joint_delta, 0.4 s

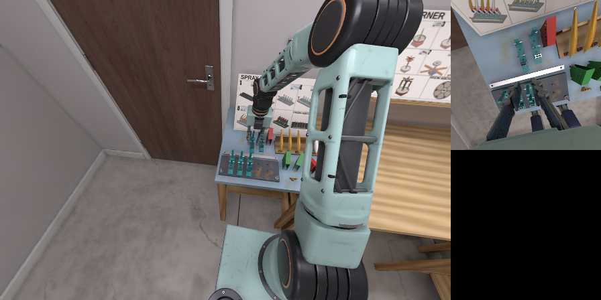R joints -5 39 11 103 -10 40 19, 511 114 120, -1 0 -100, 5 -100 0, 28. Torso joints 434. Base. Camera -8 149 741, 57 11 -81, 19 -98 0

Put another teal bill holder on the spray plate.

R503591494347498559475500 B500500500
